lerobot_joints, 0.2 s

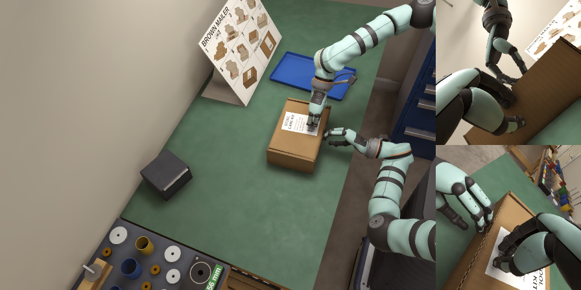R joints 80 56 -81 87 129 -58 -30, 518 -131 85, -1 -5 -100, 13 99 -5, 9, tips 13 28 105, 18 50 105, 3 50 105. L joints 51 2 -84 83 -9 -118 136, 463 -101 48, 83 3 -56, -56 -2 -83, 21, tips 12 -22 105, 18 -56 105, 3 -56 105. Torso joints 270. Base. Camera 394 608 996, 34 -48 -81, -90 -42 -13
{"right_j1.pos": 79.9, "right_j2.pos": 55.7, "right_j3.pos": -80.7, "right_j4.pos": 87.4, "right_j5.pos": 129.1, "right_j6.pos": -58.0, "right_j7.pos": -30.3, "right_grip.pos": 11, "right_thumb_x.pos": 13.0, "right_thumb_y.pos": 28.1, "right_thumb_z.pos": 104.7, "right_index_x.pos": 17.8, "right_index_y.pos": 49.9, "right_index_z.pos": 105.4, "right_middle_x.pos": 3.4, "right_middle_y.pos": 49.8, "right_middle_z.pos": 105.1, "left_j1.pos": 51.0, "left_j2.pos": 1.6, "left_j3.pos": -83.7, "left_j4.pos": 82.7, "left_j5.pos": -9.1, "left_j6.pos": -117.8, "left_j7.pos": 136.4, "left_grip.pos": 26, "left_thumb_x.pos": 12.2, "left_thumb_y.pos": -22.1, "left_thumb_z.pos": 104.6, "left_index_x.pos": 17.9, "left_index_y.pos": -56.1, "left_index_z.pos": 105.2, "left_middle_x.pos": 3.2, "left_middle_y.pos": -55.8, "left_middle_z.pos": 105.1, "t1.pos": 270.1, "forward.pos": 0.0, "left.pos": 0.0, "turn_left.pos": 0.0}

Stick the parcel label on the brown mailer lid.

{"right_j1.pos": 80.9, "right_j2.pos": 57.3, "right_j3.pos": -80.0, "right_j4.pos": 87.7, "right_j5.pos": 131.1, "right_j6.pos": -60.6, "right_j7.pos": -30.0, "right_grip.pos": 38, "right_thumb_x.pos": 13.0, "right_thumb_y.pos": 18.0, "right_thumb_z.pos": 104.2, "right_index_x.pos": 18.8, "right_index_y.pos": 66.5, "right_index_z.pos": 104.9, "right_middle_x.pos": 4.4, "right_middle_y.pos": 64.9, "right_middle_z.pos": 105.7, "left_j1.pos": 49.9, "left_j2.pos": 4.2, "left_j3.pos": -82.6, "left_j4.pos": 89.3, "left_j5.pos": -9.0, "left_j6.pos": -120.2, "left_j7.pos": 133.9, "left_grip.pos": 49, "left_thumb_x.pos": 12.2, "left_thumb_y.pos": -11.4, "left_thumb_z.pos": 104.6, "left_index_x.pos": 17.9, "left_index_y.pos": -67.8, "left_index_z.pos": 105.2, "left_middle_x.pos": 3.2, "left_middle_y.pos": -67.6, "left_middle_z.pos": 105.1, "t1.pos": 269.9, "forward.pos": 0.0, "left.pos": 0.0, "turn_left.pos": 0.0}
